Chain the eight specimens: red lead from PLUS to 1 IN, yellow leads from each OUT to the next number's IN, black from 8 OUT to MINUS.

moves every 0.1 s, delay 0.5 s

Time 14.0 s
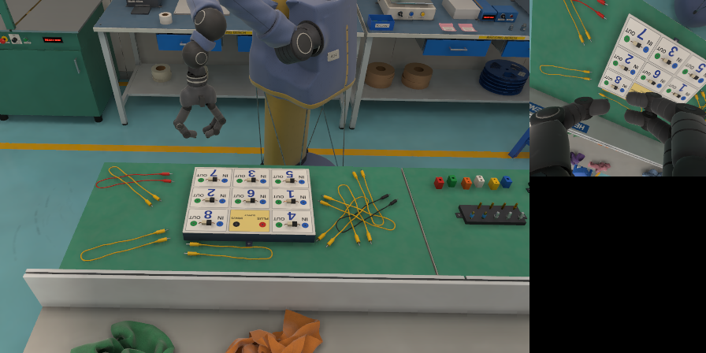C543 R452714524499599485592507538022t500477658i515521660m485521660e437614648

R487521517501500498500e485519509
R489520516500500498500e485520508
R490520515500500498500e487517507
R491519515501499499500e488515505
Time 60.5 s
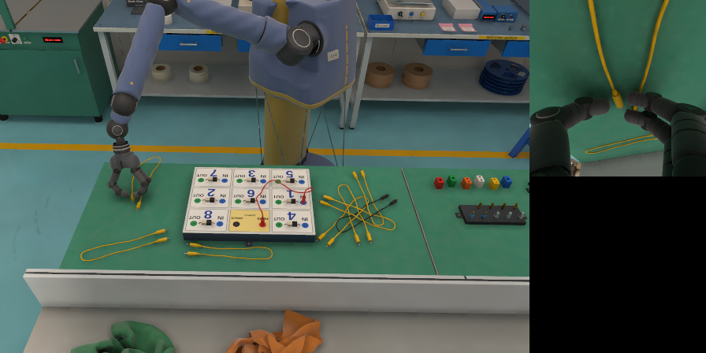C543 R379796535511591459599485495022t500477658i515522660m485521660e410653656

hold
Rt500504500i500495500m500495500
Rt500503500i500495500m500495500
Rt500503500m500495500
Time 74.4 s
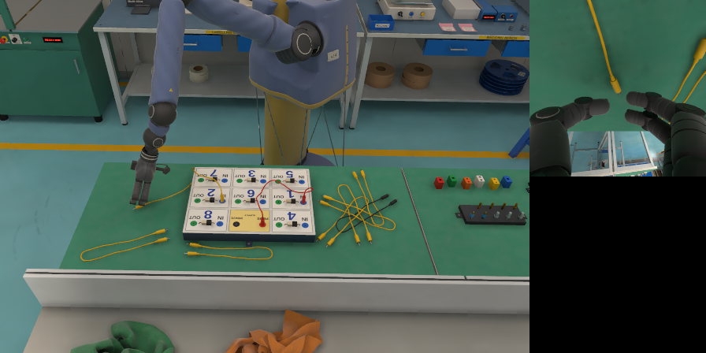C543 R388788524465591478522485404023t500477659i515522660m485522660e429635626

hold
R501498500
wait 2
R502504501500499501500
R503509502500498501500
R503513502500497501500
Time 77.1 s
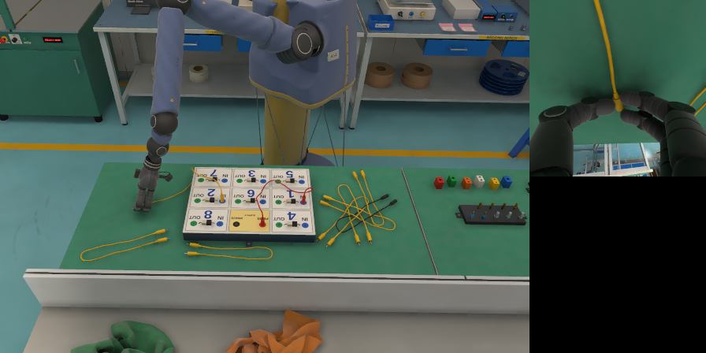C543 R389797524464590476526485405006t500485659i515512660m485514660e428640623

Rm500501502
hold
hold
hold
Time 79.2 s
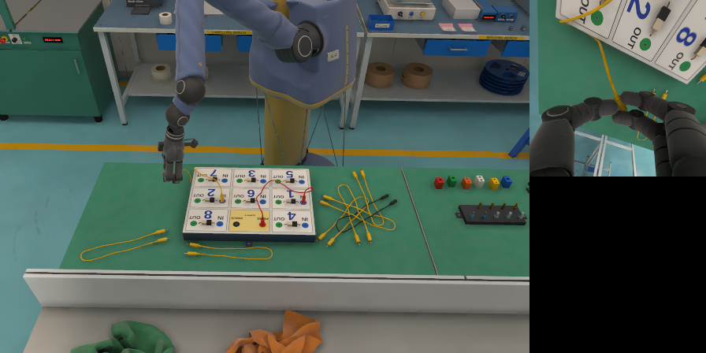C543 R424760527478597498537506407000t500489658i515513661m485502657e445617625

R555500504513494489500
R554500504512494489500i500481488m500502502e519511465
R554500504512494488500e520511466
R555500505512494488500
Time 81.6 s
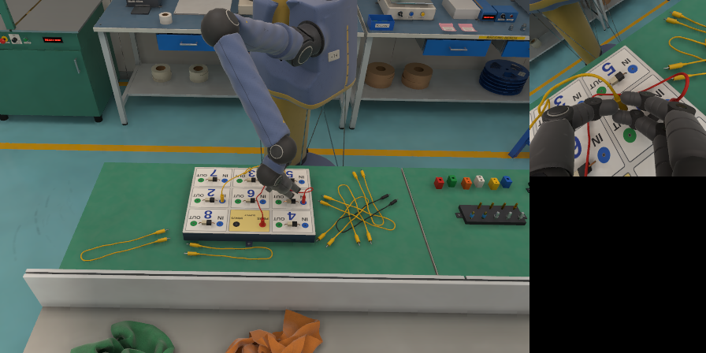C543 R523777534522575562577525441000t500490659i515513661m485503658e470643573

hold
hold
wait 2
R497499496t500508494i500484490
R494500490t500507494i500486491m500507504
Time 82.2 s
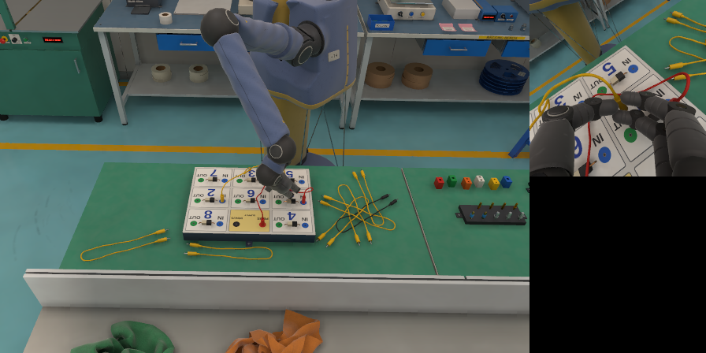C543 R523777534522575562577525441000t500490659i515513661m485503658e470643573

R492501486t500506495i500487492
R491502485i500487493
R492505490t500506496i500488493
R495508496t500505496
R498505499
Ri500489494m500506503
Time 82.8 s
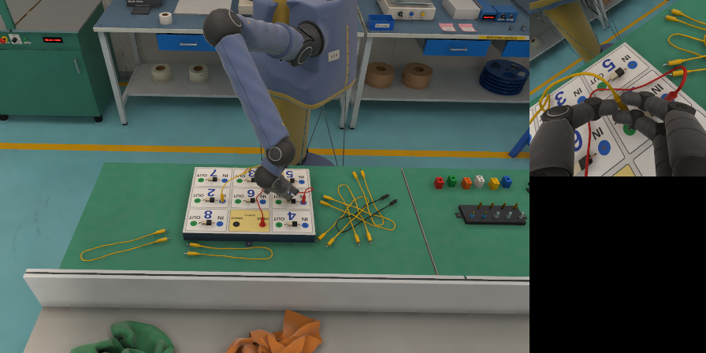C543 R521777531523575562577525441000t500489658i515513661m485503658e472643572

Rt500505497
hold
hold
R499501503
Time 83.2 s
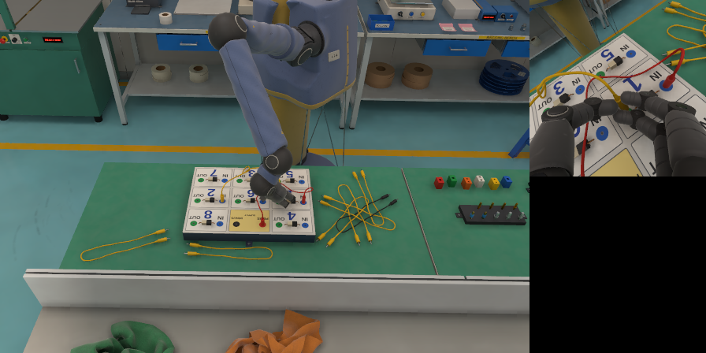C543 R518780526523575562577525441000t500489658i515513661m485504659e476644568

R498503504
R498503503
R499502500
R500500499
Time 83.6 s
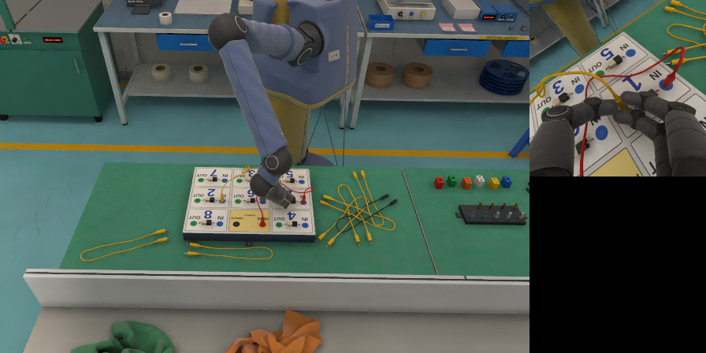C543 R518780526523575562577525441000t500489658i515513661m485504658e476644568

R501499499
R500498498i500488493
R500497496t500506496
R500497495t500507495i500487492m500504503
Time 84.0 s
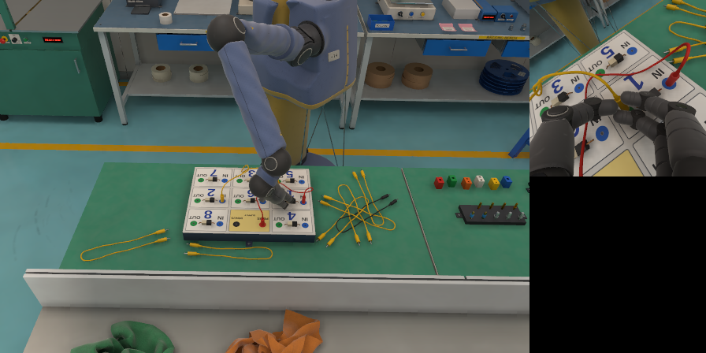C543 R517782527523575562577525441000t500489659i515513661m485504658e475645568

R500497494t500506496m500503503
R500498494t500507495m500500501
R500498495t500507496i500488493m500495496
hold
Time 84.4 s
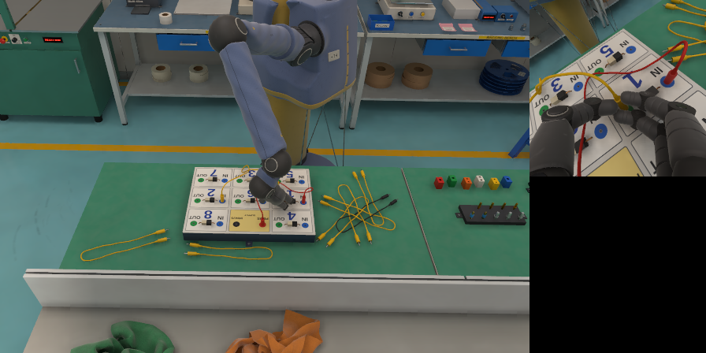C543 R518782525523575562577525441000t500489659i515513661m485505659e476646567

R500499500
hold
hold
hold
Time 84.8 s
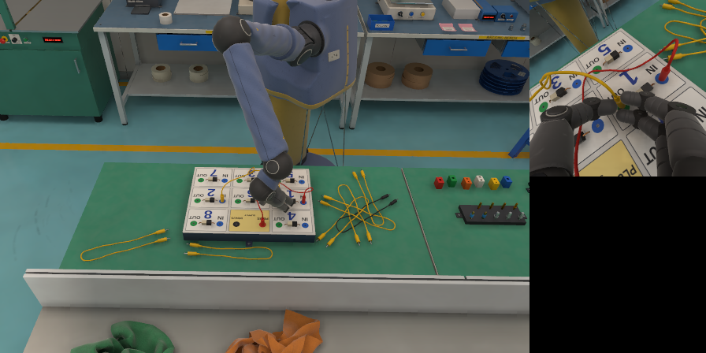C543 R518781522523575562577525441000t500488659i515513661m485508661e479646566

hold
R500499501498500500500t500512492i500483489m500496497
R500499501496500501500t500518487i500478485m500491494
R499500501495500502500t500520487i500477485m500491494
R499502501495500502500t500520486i500476484
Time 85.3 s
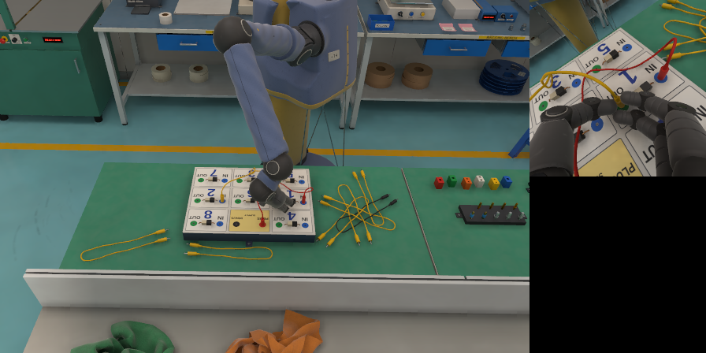C543 R518781522523575562577525441000t500487659i515513661m485504657e480646565

R500505502495500502500
R500506502496500502500
R500506502497500501500
R500507501
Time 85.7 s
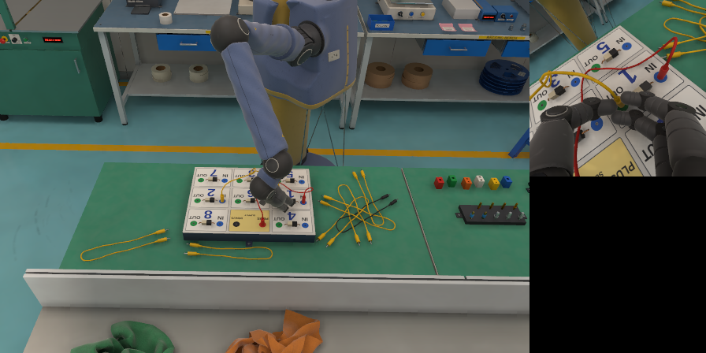C543 R518782522522578559577524441000t500488659i515513661m485500655e478646567

R499507502
R500507502
Ri500479489
R499506502
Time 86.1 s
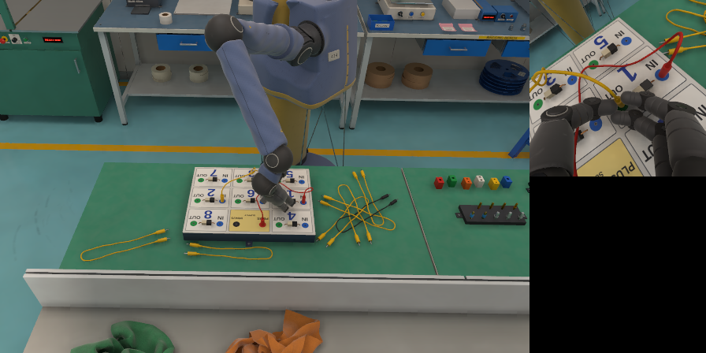C543 R518783522520581555576522440000t500488659i515513661m485500655e473646569

hold
hold
R500502502t500515491i500484493m500495497
R500498502t500505497i500494498m500498499
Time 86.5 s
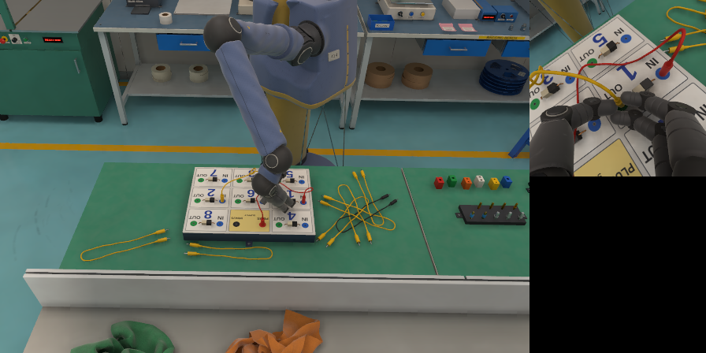C543 R518784522520582554576522439000t500488658i515513660m485500655e472647569

R500497502t500499500i500501500m500501500
R500496503t500498500i500502500m500502500
Rt500497500i500503500m500504500
Rt500496499i500503499m500505500
Rt500489500i500509499m500516503
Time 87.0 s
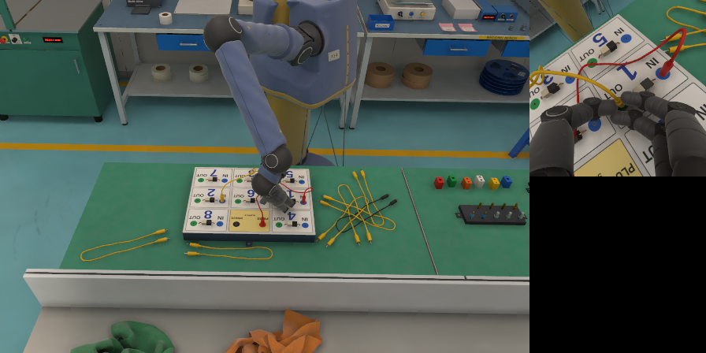C543 R518784522520582554576522439000t500488658i515513660m485500655e472647569

Rt500492500i500508499m500516503
Ri500503500m500514504
hold
R500497500
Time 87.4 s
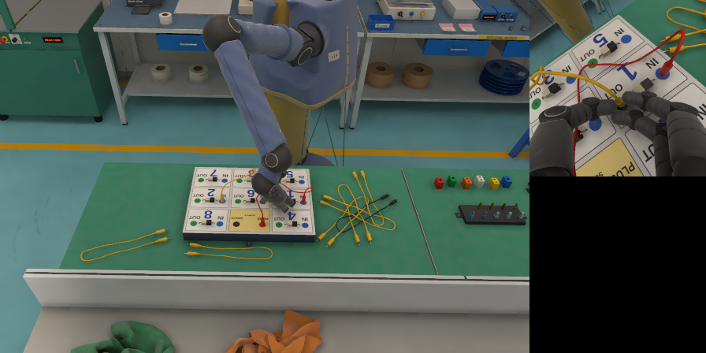C543 R518784522520582554576522439000t500486658i515516661m485502655e471646570

R498489496
R497478492m500501500e517488497
R496461491499499499500e522476502
R493449492498497498500
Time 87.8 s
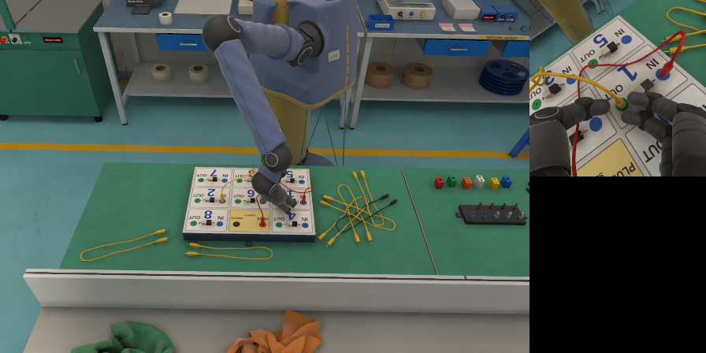C543 R518784523520582554576522439021t500477658i515523660m485518658e471646570

R479452491496492494500
R464464488493486489500
R453480485491481486500
R448491484490479486500
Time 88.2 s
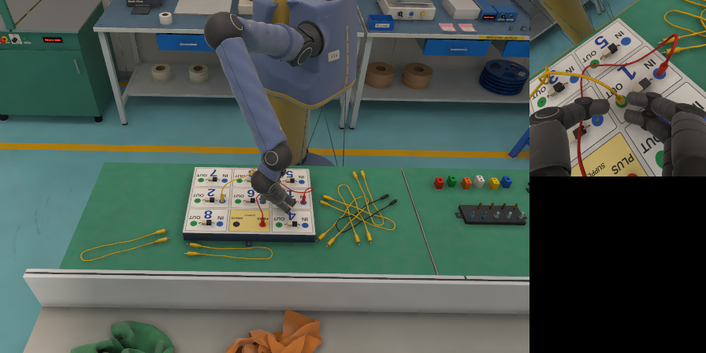C543 R517779520520582554576522439022t500477658i515522660m485521660e474643570

R448498485489478486500
R449498485487476485500
R450498486486475485500
R451498486485474486500
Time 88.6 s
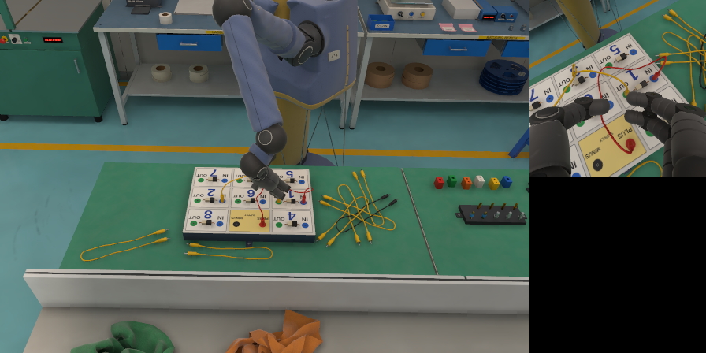C543 R508760515522583551585510448022t500477658i515522660m485521660e479629577

R452499486484473486500
R452499486484473486500
R452499487484473487500
R453499487484473487500
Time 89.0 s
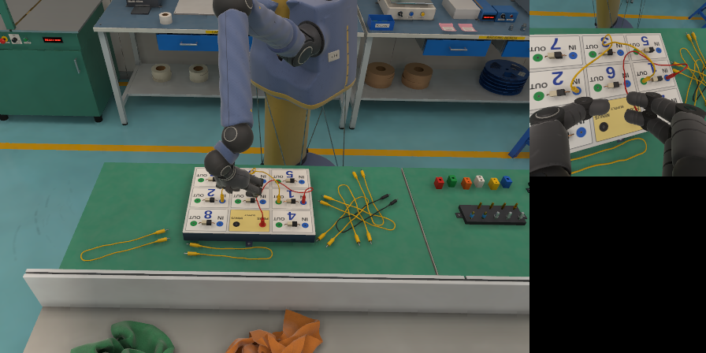C543 R485758507526586545596481480022t500477658i515522660m485521660e480626579

R453499486483473488500
R452499486483473489500
R451500486483474490500
R451501485483474490500
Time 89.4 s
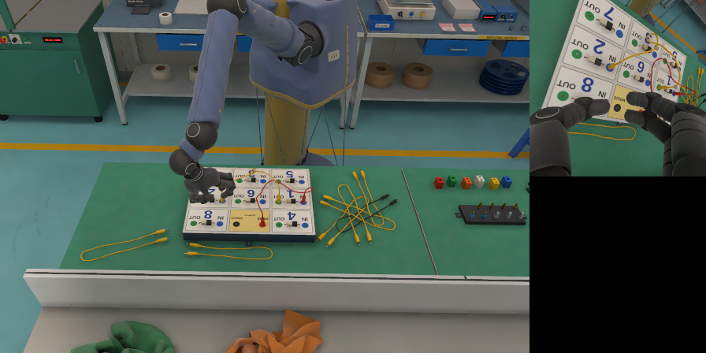C543 R464758500530588536588460526022t500477658i515522660m485521660e475628580

R452508486483475491500
R457519487484477493500
R471536491485479494500
R486549496486481494500
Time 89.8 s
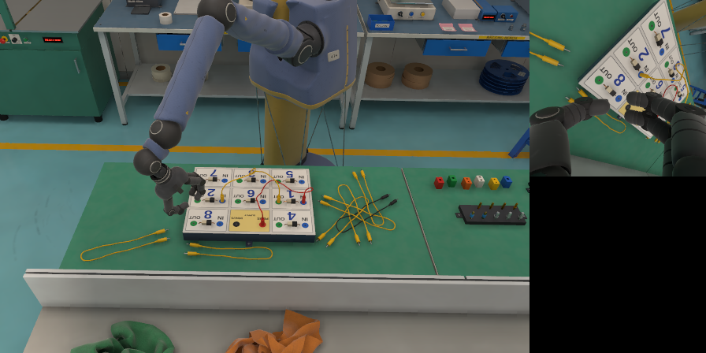C543 R442758492534590528560457568022t500477658i515522660m485521660e467635581

R496551500489486496500
R500544502493492498500
R501531502
R501518502
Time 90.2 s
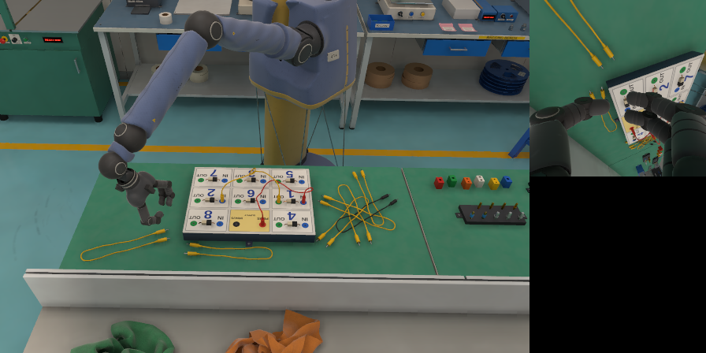C543 R420764485538591519518473594022t500477658i515522660m485521660e453654579

R501506501
hold
hold
R500503502
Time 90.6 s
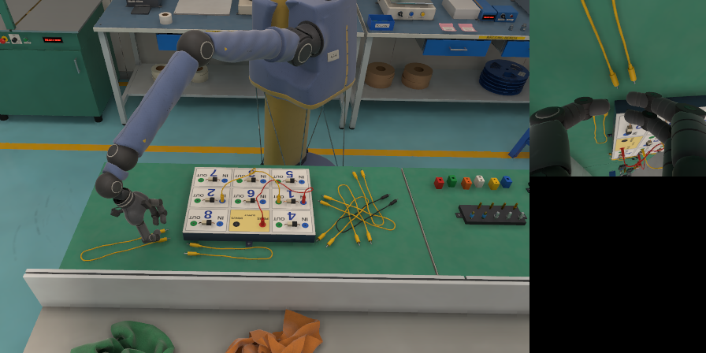C543 R417786484540590514499485599022t500477658i515522660m485521660e448665577

R500507501
R500511501
R500513500
R502510494
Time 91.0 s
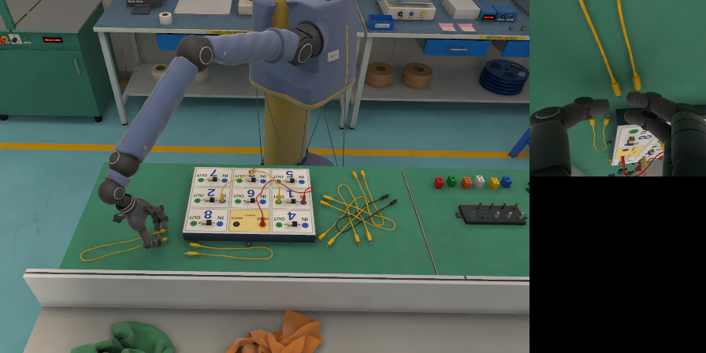C543 R417789484540591514499485599022t500477658i515522660m485521660e448666577

R505504489499499500500
R505500489
R504498492
R503500496
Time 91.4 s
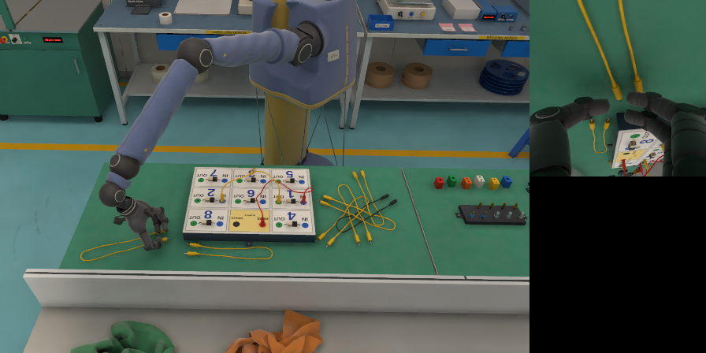C543 R417792484540591514499485599022t500477658i515522660m485521660e448669576

R501501500
R501500501
hold
hold
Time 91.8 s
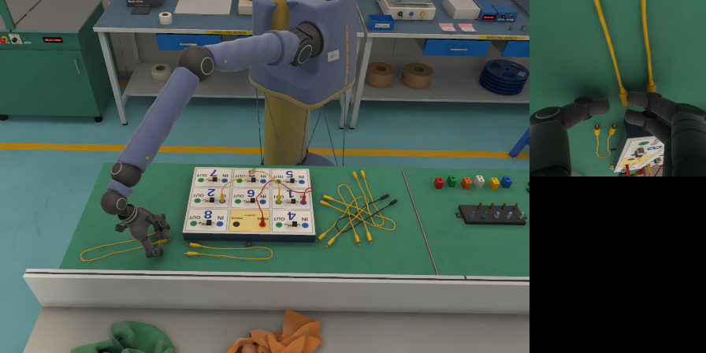C543 R419796479540591514498486599022t500477658i515522660m485521660e449675573

hold
hold
hold
hold
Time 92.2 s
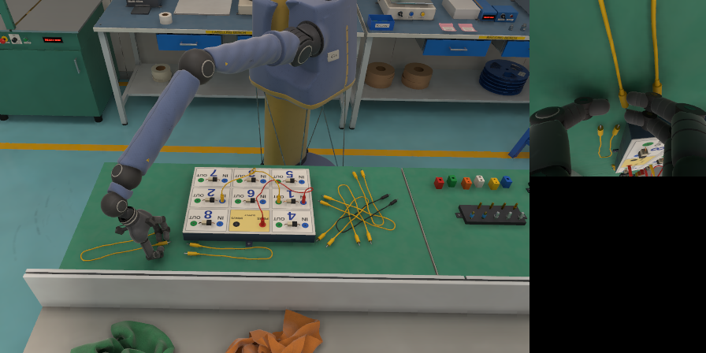C543 R419797478540591514498486599022t500477658i515522660m485521660e449676573

hold
R500498503500503500500
R499499505500506500500
R498498505500507500500
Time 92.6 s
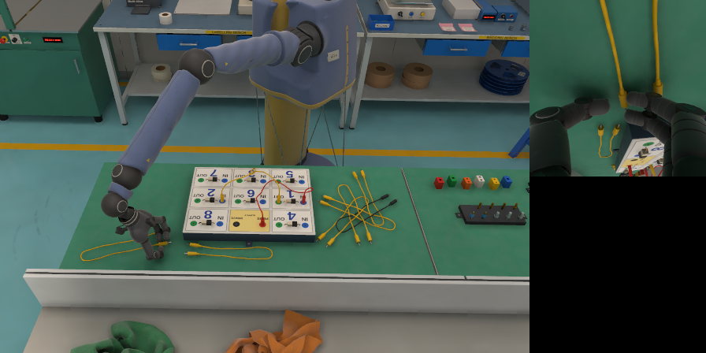C543 R419797478540591514498486599022t500477658i515522660m485521660e449676573

R499498505500506500500
R500499503
R501500502
hold
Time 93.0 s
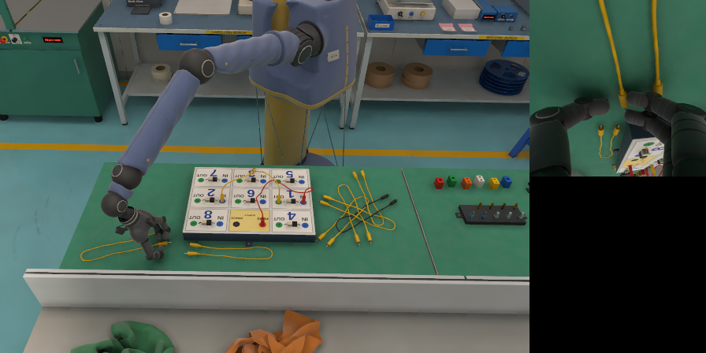C543 R419797478540591513500486599022t500477658i515522660m485521660e449675573

R501499501
Rt500505500i500495500m500495500
hold
Ri500495500m500495500
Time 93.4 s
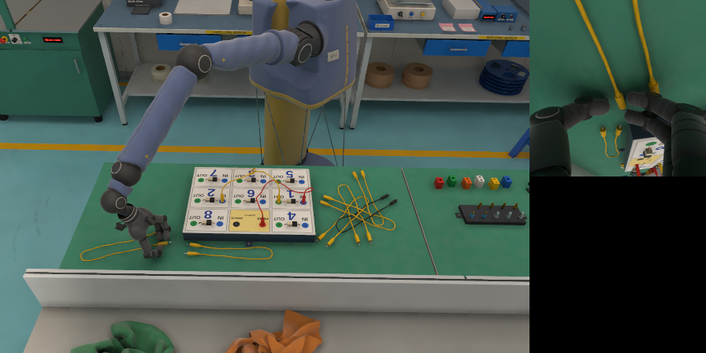C543 R419797479541591510508486599022t500477658i515522660m485521660e447674575

Rt500503500i500495500m500501500
Rt500503500i500495500
Ri500495500
Rt500503500i500495500
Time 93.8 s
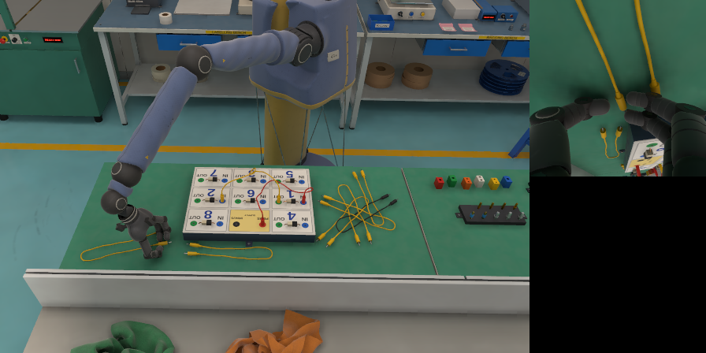C543 R419798479541591510508486599021t500478658i515521660m485521660e447674575

Rt500504500i500495500
Rt500500499i500499500m500499500
Rt500502498i500497498m500497499
R500499502500500500500t500505496i500495497m500495498
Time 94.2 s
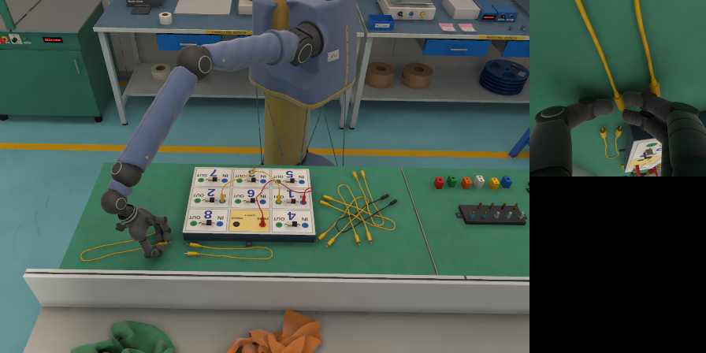C543 R419797479541591510508486599011t500483658i515515660m485518660e447674575

Rt500505497i500496498
Rt500504498i500497499m500498499
hold
Rt500505498i500496499
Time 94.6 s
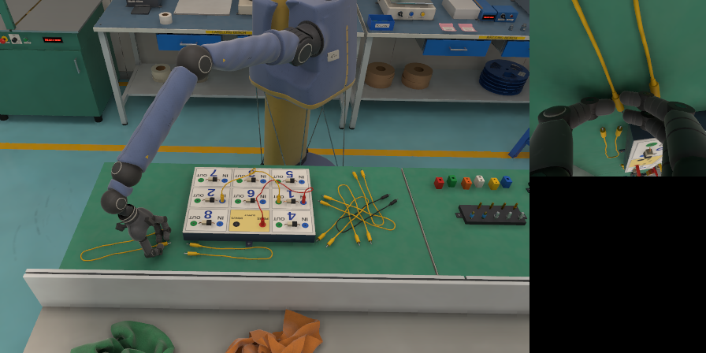C543 R419797479541591510508486599008t500484659i515512660m485519660e447674575

hold
hold
hold
R501489502t500508495i500492496m500496499
